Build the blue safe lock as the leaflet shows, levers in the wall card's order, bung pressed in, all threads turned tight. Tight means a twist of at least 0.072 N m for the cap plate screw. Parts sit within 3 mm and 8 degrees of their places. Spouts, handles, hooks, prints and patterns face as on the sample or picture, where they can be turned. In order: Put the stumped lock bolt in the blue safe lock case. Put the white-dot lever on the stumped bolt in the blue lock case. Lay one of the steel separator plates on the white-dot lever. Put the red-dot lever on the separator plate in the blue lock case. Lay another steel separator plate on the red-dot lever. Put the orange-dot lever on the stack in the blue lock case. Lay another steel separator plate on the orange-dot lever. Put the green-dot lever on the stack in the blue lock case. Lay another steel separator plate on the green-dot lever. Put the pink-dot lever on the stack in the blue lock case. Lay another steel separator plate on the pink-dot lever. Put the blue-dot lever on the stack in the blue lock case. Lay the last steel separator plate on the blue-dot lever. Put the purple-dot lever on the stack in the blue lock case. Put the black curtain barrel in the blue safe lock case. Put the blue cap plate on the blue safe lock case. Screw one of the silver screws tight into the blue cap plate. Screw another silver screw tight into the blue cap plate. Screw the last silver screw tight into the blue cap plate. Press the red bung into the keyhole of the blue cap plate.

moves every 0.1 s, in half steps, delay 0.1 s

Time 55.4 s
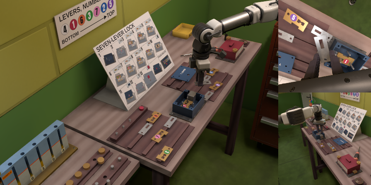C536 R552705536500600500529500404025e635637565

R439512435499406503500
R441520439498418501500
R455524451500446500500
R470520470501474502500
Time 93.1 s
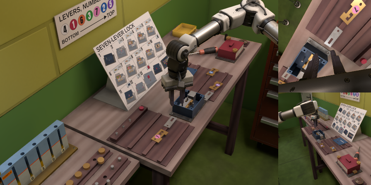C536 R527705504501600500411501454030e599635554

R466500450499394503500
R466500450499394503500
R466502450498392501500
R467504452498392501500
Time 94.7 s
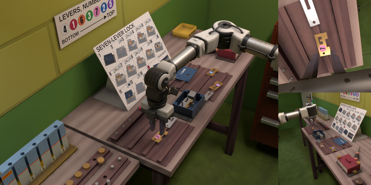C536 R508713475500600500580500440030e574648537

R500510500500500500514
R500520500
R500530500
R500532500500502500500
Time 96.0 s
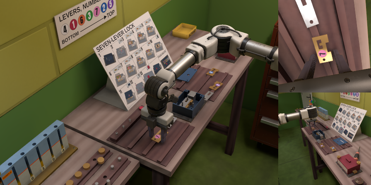C536 R508722475500600500579500439044e574652537

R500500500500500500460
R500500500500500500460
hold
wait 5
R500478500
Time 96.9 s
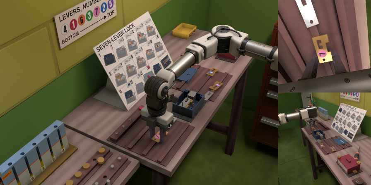C536 R508722475500600500579500439033e574652537

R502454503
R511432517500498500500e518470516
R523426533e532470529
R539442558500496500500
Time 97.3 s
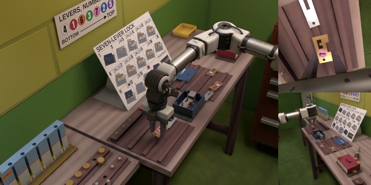C536 R509714477500600500580500440034e575648538

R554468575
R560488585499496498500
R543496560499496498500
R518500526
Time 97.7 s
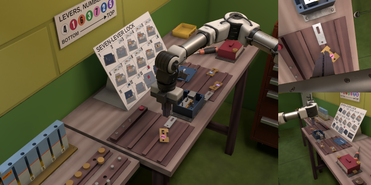C536 R519705491500600500581500441000e589644549

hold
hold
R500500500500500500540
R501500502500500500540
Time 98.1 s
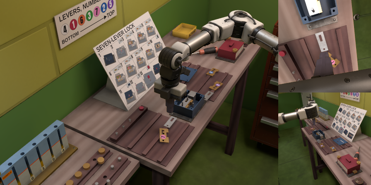C536 R521705494500600500582500442000e592644551

R500500500500500500540
R500500500500500500540
R500500500500500500540
R500500500500500500530
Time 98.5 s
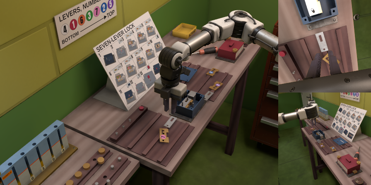C536 R521705495500600500582500442026e592644551

hold
hold
hold
hold
R495510489505482504488
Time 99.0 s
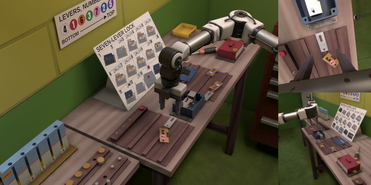C536 R521705495500600500582500442056e592644551

R489520476512464507500
R484528465518442512500
R480530460518432516500
R481528462516438516500
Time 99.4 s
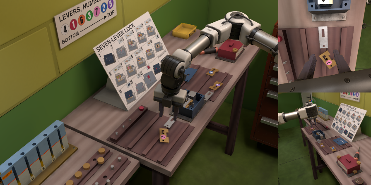C536 R518711488490599509597512477044e587644548

R484522470512456514500
R490512482506476508500
R498504494
hold
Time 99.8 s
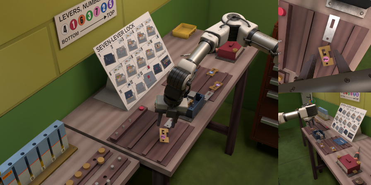C536 R516713484482598512598518499044e584644546

hold
R497514502
R495528503
R495536503
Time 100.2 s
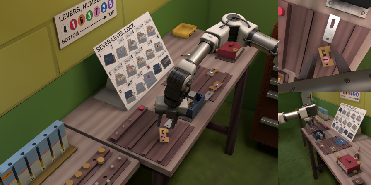C536 R515715484482598511598518498044e584645546

R495534503
R495524503
R497514502498500501500
hold
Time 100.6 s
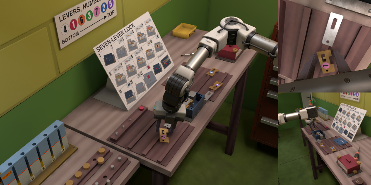C536 R514722485482598511598518498044e584649546

hold
hold
R500500500500500500460
R500500500500500500460
R500500500500500500460
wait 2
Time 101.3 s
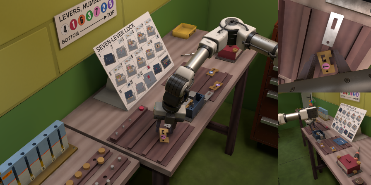C536 R514722485482598511598519498040e584649546

R500500500500500500466
hold
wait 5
R500472500
R502442503499502498500
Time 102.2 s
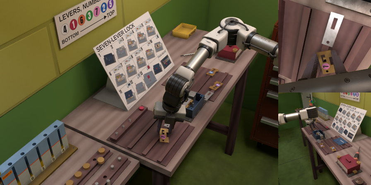C536 R514722485482598511598519498033e584649546

R514426520498508497500
R527430540497516495500
R542450561495524493500
R554474575494530492500
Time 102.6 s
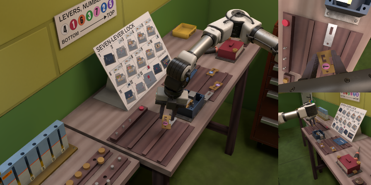C536 R519706493486598510598516487033e592641551

R558492581492532491500
R559500583492532491500e580514542
R556502583490532492500e581512537
R555504581491532494500e582508531
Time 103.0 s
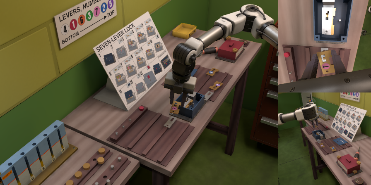C536 R531706510493600506593508464033e609642560

R553510578491530494500e581508527
R550516570492528496500e572516521
R537518555495518496500
R524516535499508498500
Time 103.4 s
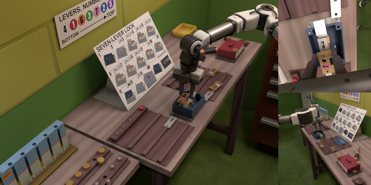C536 R541708525497600502585503447033e624645565

R511508517
hold
R500500500500500500500
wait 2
R500502500
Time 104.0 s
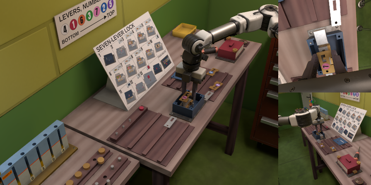C536 R543710527498600502584503446033e626645565

R500506500
R500510500
R500514500
R500516500
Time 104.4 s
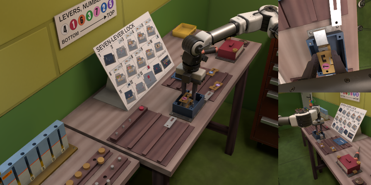C536 R543712527498600502584503446033e626646565

R500520500
R500520500
R500520500
R500514500
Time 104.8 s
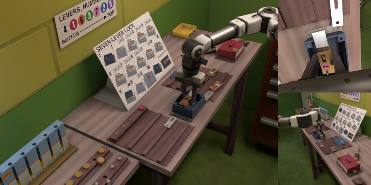C536 R543716527498600502584503446033e625648565

R500508500
hold
hold
R500500500500500500510
R500500500500500500505
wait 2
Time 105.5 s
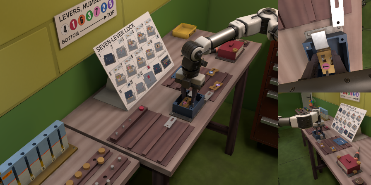C536 R543717527498600502584503446033e625649565

hold
hold
hold
hold
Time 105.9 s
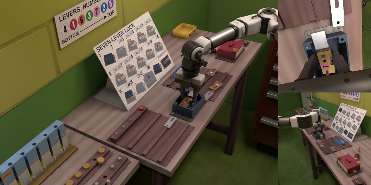C536 R543717527498600502584503446039e625649565

hold
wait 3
R500476500
R497454495
R483448475
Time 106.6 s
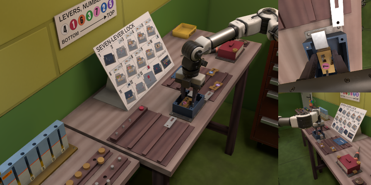C536 R543714527498600502584503446038e625646565

R465456452499500498500
R450474435
R442490426499498498500
R443502423499498498500
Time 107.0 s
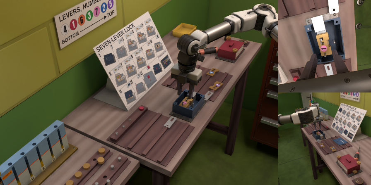C536 R536706518498600501584502446038e616643563

R444510422499498498500
R449522428499498498500
R453532438
R467532455
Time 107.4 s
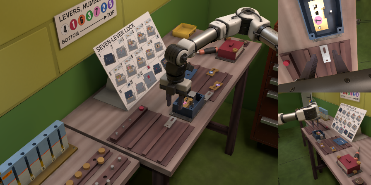C536 R525708502500600500585500447038e598644555

R478526471
R491514487
hold
hold
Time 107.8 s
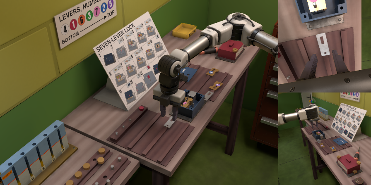C536 R520713495500600500585500447038e591647551

hold
R498514501
R498530501
R500538500
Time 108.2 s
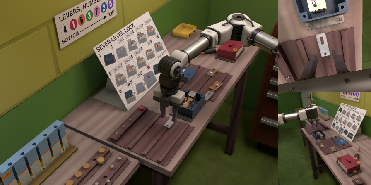C536 R520716495500600500585500447038e591648551

R500534500
R500524500
R500514500
hold
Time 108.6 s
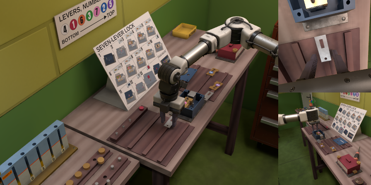C536 R520722495500600500585500447038e590651551

hold
R500500500
hold
R500500500499500498462
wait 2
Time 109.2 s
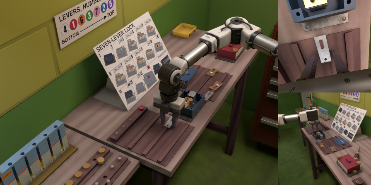C536 R520722495500600500585500447038e590651551

hold
R500502500
hold
hold
hold
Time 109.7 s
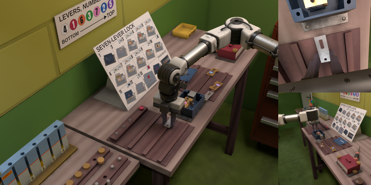C536 R520722495500600500585500447025e590651551

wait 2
R500480500
R502456503
R510432515
R523426533500502500500e538468520
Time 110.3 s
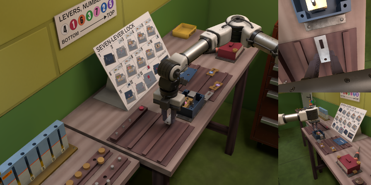C536 R520716496500600500585500447025e591649551

R541446557e560478532
R554474575e578490539
R558498581500502500500
R555510577
